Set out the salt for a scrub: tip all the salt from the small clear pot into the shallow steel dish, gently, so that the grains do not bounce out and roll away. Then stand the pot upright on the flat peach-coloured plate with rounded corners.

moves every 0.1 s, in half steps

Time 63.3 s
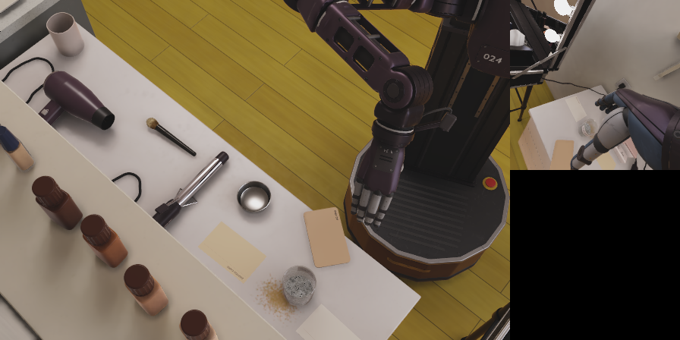C562 R548730365500600500468500405081t513490603i518589604m503590605r489590602l476588586e520688445

R502498501
R500502500498500499500
R494508499497502497500
R484518500493506489500
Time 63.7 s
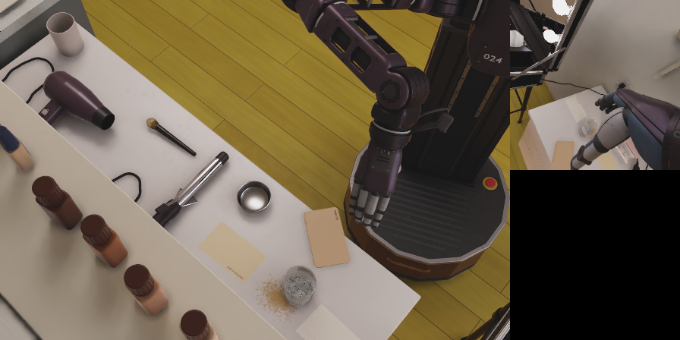C562 R547731364502600498467499406081t513490603i518589604m503590605r489590602l476588586e520689446

R471526499488510484500
R462536497485512479500
R456542496482514475500
R454546494481516474500
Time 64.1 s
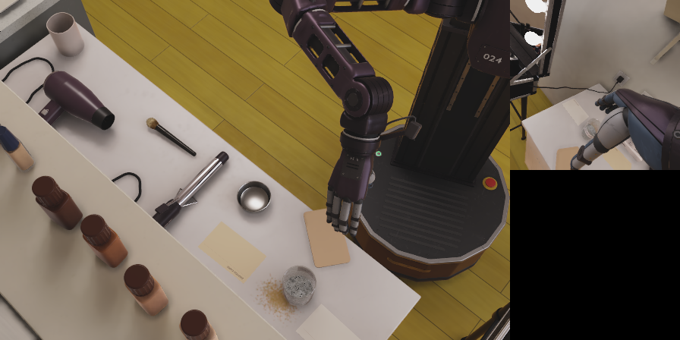C562 R539739363518597486458495409081t513490603i518589604m503590605r489590602l476588586e515697452

R454548496481516474500
R454548496480516474500
R454548496480516474500
R452550495479516472500
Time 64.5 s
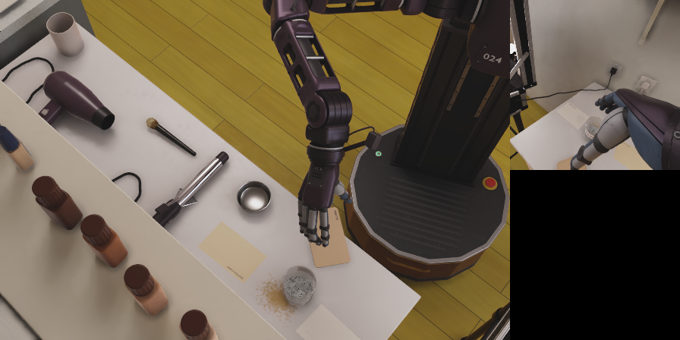C562 R530748362532591472448492415081t513490603i518589604m503590605r489590602l476588586e511707459

R454550494481516474500
R454550496481516474500
R454550496480516474500
R454552496480516474500
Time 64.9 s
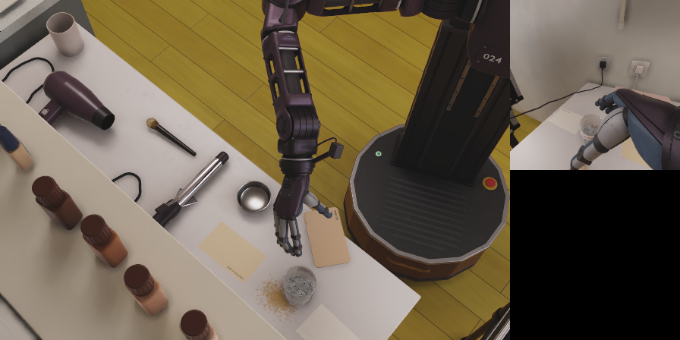C562 R519760360546576454436493424081t513490603i518589604m503590605r489590602l476588586e510714463

R454552494481516474500
R454552494481516474500
R455554494480516474500
R458552496482514475500
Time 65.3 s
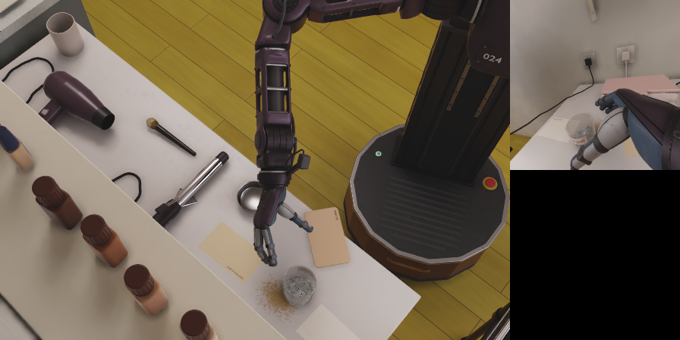C562 R510771358554558439427496432081t513490603i518589604m503590605r489590602l476588586e510721462

R462546497484512477500
R470532497486510483500
R481524498491508488500
R492512500
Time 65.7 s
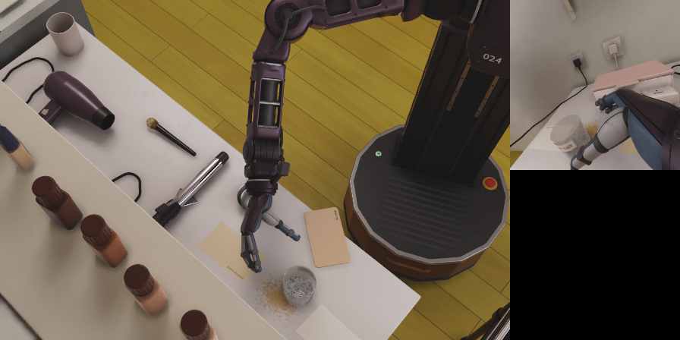C562 R504777357556546431422500437081t513490603i518589604m503590605r489590602l476588586e511724457

R500502500498502499500
hold
hold
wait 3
R504498501
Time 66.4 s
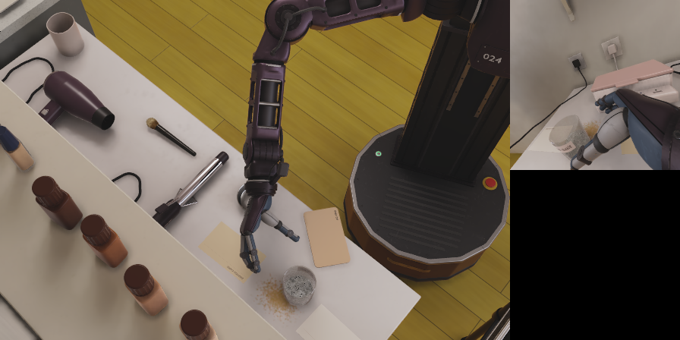C562 R503777357556546431422500437081t513490603i518589604m503590605r489590602l476588586e511724457

R506498501
hold
hold
R504500499
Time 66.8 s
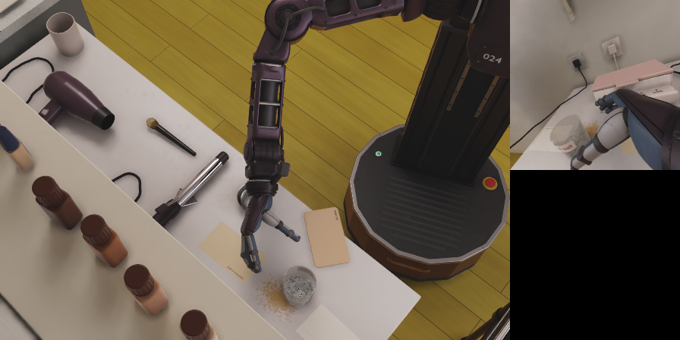C562 R504777357556546431422500437081t513490603i518589604m503590605r489590602l476588586e511724458

R505502497
R510506489
R520510479
R528516471
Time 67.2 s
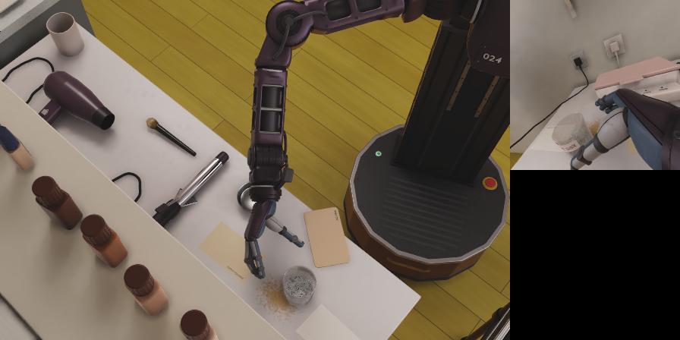C562 R506779354556546431422500437081t513490603i518589604m503590605r489590602l476588586e512726455

R534522461500500498500
R537524456e513526460
R534522461e514522462
R528518469e513516466
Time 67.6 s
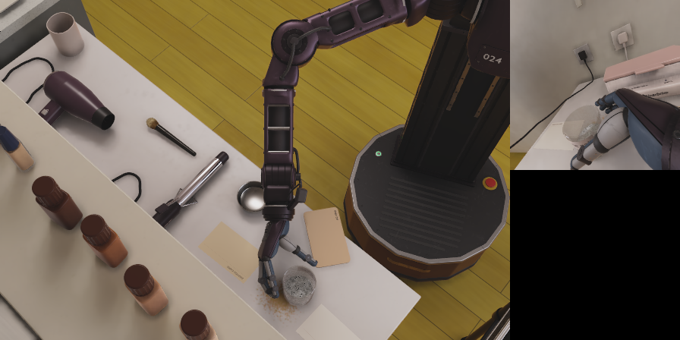C562 R513784346556545431422501437081t513490603i518589604m503590605r489590602l476588586e514731448

R520512479
R514506489
R507502496
hold
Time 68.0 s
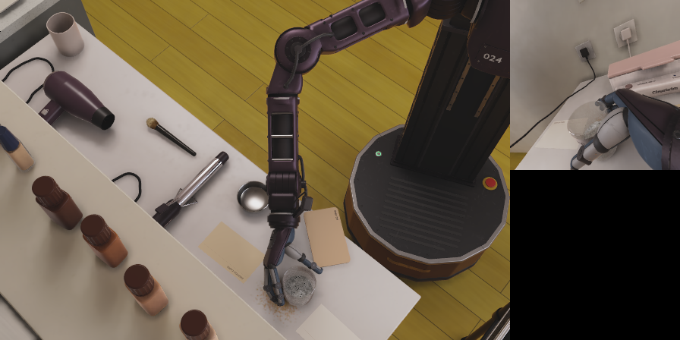C562 R515786343556545431422500437081t513490603i518589604m503590605r489590602l476588586e516733445

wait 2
Rt500511501i500489501m500488500r500488500l500491504
Ri500488501
Rt500512501i500487501m500488500r500489500l500492504
Rt500511500i500490500m500489500r500490500l501492503
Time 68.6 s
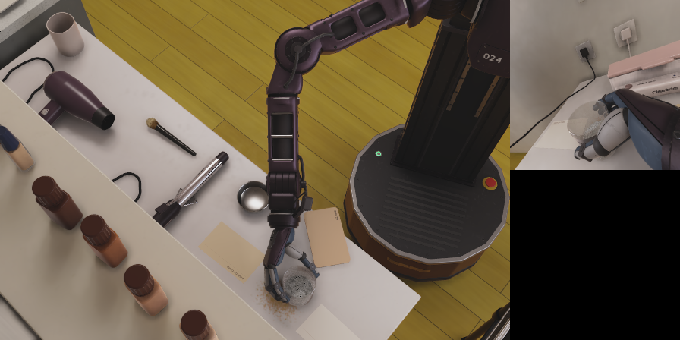C562 R515786343556545431422500437065t513500605i518577606m503578605r490578602l476580590e516733445

Rt500505500i500498500m500498500r500494500l501494502
Rt500510500i500497500m500498500r500495500
Rt501517500i500494500m500498500
Ri500493500m500497500
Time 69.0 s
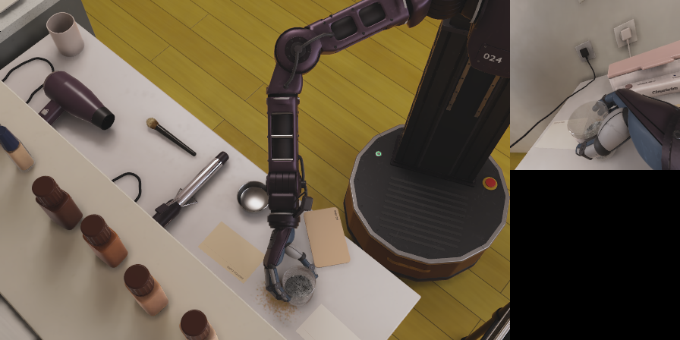C562 R515786343556545431422500437058t513504605i518575606m503576605r489574602l477574592e516733445

R504498499t500517499i500490500m500494499l500498500
hold
hold
hold
R502494501
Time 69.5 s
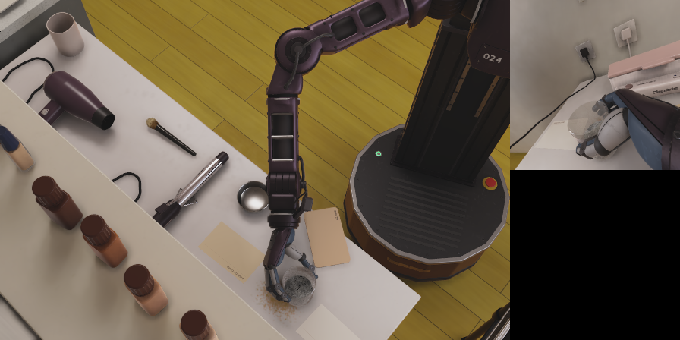C562 R515786343556545431422500437057t513505605i518574606m503575605r489574602l477571592e516733444

R502488501e499490502
R504476501e499478502
R504464501e499468502
R505456503e499462504
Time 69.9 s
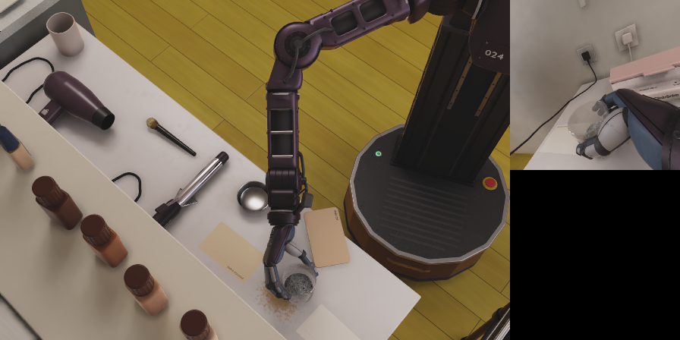C562 R515781343556545431422500437057t513505605i518574606m503575605r489574602l477571592e515729445

R505450503e499456504
R505448503e499452504
R504450501e499452502
R502458501e500460500
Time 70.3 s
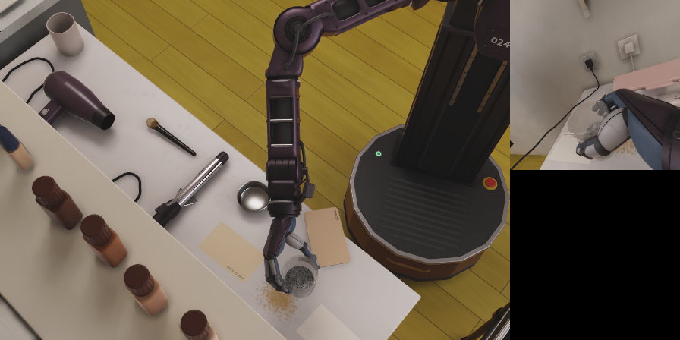C562 R515770343556545431422500437057t513505605i518574606m503575605r489574602l477571592e515719445

R502456501e500460502
R504454501e500456502
R504454501e500456500
R504456501e500458500
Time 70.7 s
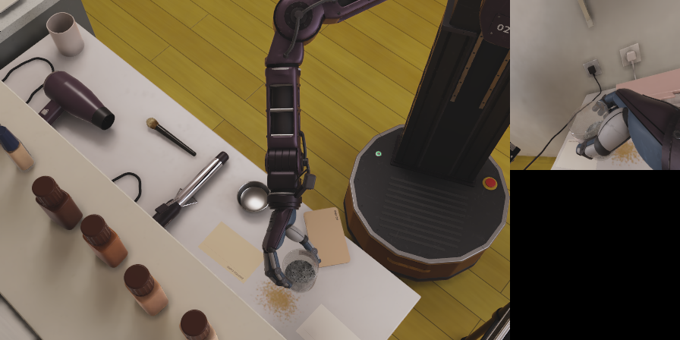C562 R515762343556545431422500437057t513505605i518574606m503575605r489574602l477571592e515710445

R505456503e499458502
R505458503e499460502
R502462501e500464502
R502462501e500464500
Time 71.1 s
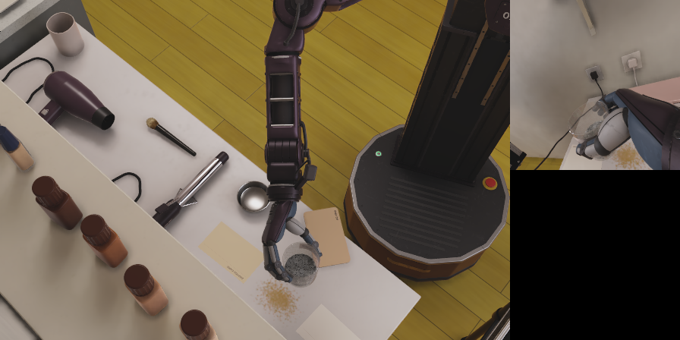C562 R515753343556545431422500437057t513505605i518574606m503575605r489574602l477571592e515702445

R504460501e500462502
R504456501e500458502
R504454501e500456502
R505452503e499454502
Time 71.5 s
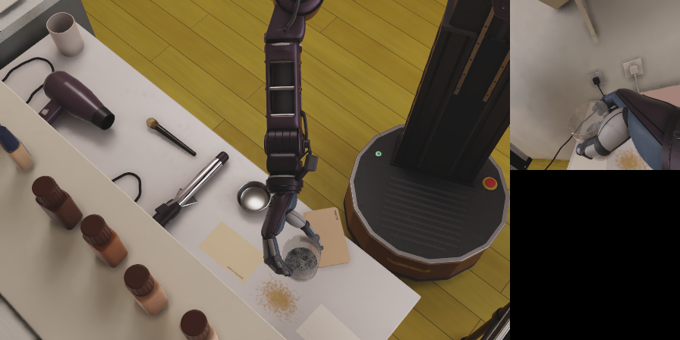C562 R515744343556545431422500437057t513505605i518574606m503575605r489574602l477571592e515693445

R505456503e499458502
R504460501e500462502
R504462501e502464500
R504466501e503462497
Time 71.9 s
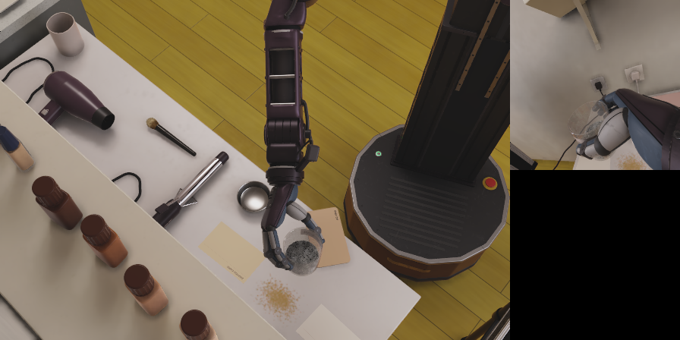C562 R515736343556545431422500437057t513505605i518574606m503575605r489574602l477571592e515685445

R504476501e501474498
Re500488502
hold
hold
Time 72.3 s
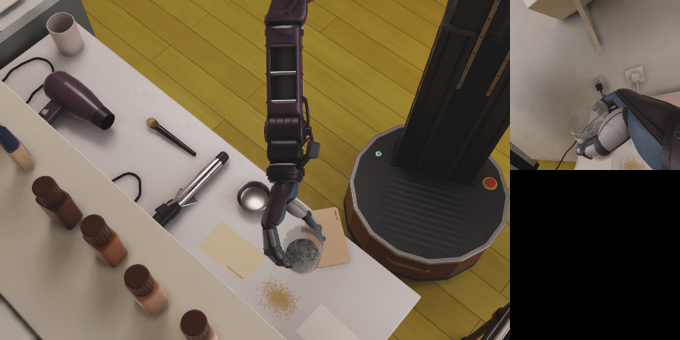C562 R515735343556545431422501437057t513505605i518574606m503575605r489574602l477571592e516682445

hold
hold
R499494515
R490494529502500501500
R478494555508500506500
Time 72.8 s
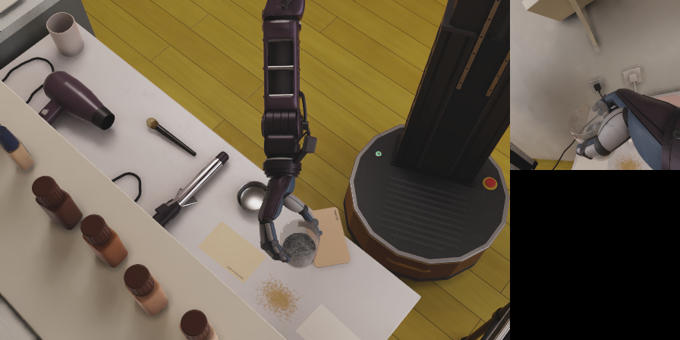C562 R513734347556547431422501437057t513505605i518574606m503575605r489574602l477571592e515681447

R469492577513498511500
R460492594522498515500
R460496600529496518500
R465510597532496521500e493482576
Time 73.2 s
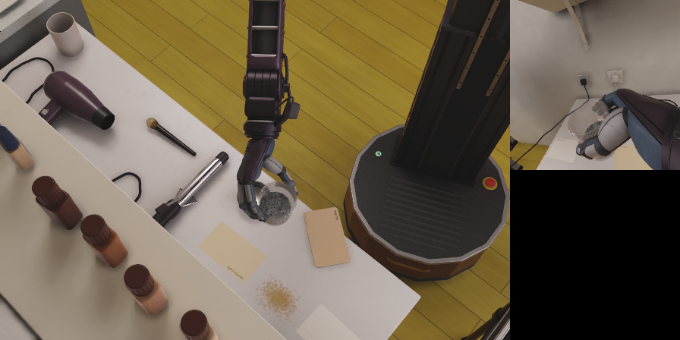C562 R503735366550564441423502436057t513505605i518574606m503575605r489574602l477571592e511675462

R467528588532498521500e498494560
R468550582534498523500
R470564575532498523500
R473576570532498523500
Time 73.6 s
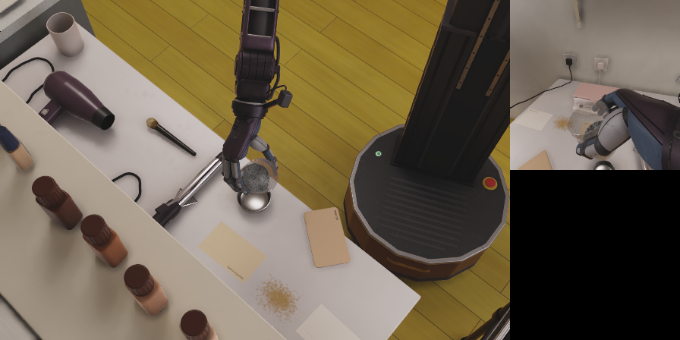C562 R495747384539583459423504436057t513505605i518574606m503575605r489574602l477571592e510675472

R476580563534498523500
R480578554534498523500
R482576547534498523500
R485570541532498523500
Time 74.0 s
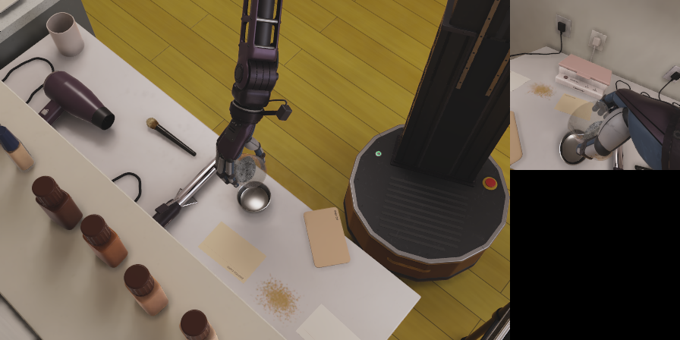C562 R490764395525595481423507436057t513505605i518574606m503575605r489574602l477571592e511679471

R489564533532498523500
R492554527533498525500
R494544520533498525500
R497534513530498524500
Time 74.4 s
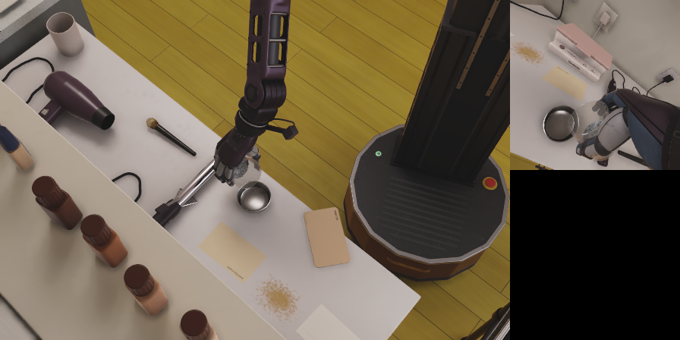C562 R487774401509600502423509437057t513505605i518574606m503575605r489574602l477571592e512684465

R501522506527500518500
R504510501520500514500
R504502499512500509500
hold
